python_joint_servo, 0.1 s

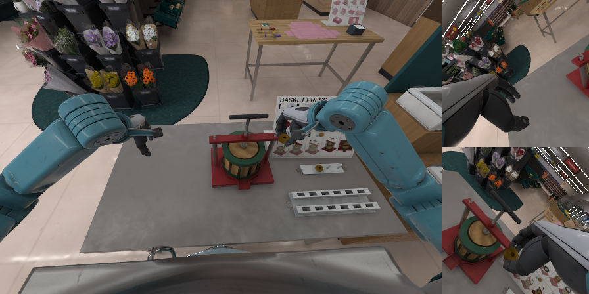R joints 33 41 -26 133 37 -100 40, 425 -217 318, 0 0 -100, 99 13 0, 26, tips 15 25 124, 24 66 125, 6 67 125. L joints 46 41 -44 134 29 -112 69, 419 200 316, 0 0 -100, -97 -22 0, 42, tips 15 -18 124, 24 -75 125, 6 -76 125. Torso joints 408. Base. Head -3 53. Camera 112 -4 696, 60 -3 -80, -5 -100 0
right.servo_j([0.584, 0.721, -0.450, 2.325, 0.640, -1.740, 0.690])
right.gripper.move(0.026)
right.move_thumb(0.015, 0.025, 0.124)
right.move_index(0.024, 0.066, 0.125)
right.move_middle(0.006, 0.067, 0.125)
left.servo_j([0.797, 0.707, -0.776, 2.343, 0.514, -1.946, 1.202])
left.gripper.move(0.042)
left.move_thumb(0.015, -0.018, 0.124)
left.move_index(0.024, -0.075, 0.125)
left.move_middle(0.006, -0.076, 0.125)
torso.move(0.408)
base.move(0.000, 0.000, 0.000)
head.move(-0.051, 0.923)

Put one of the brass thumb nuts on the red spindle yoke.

right.servo_j([0.804, 0.619, -0.610, 2.295, 0.664, -1.854, 0.791])
right.gripper.move(0.011)
right.move_thumb(0.016, 0.038, 0.121)
right.move_index(0.023, 0.060, 0.123)
right.move_middle(0.006, 0.060, 0.123)
left.servo_j([0.795, 0.708, -0.776, 2.343, 0.513, -1.943, 1.202])
left.gripper.move(0.043)
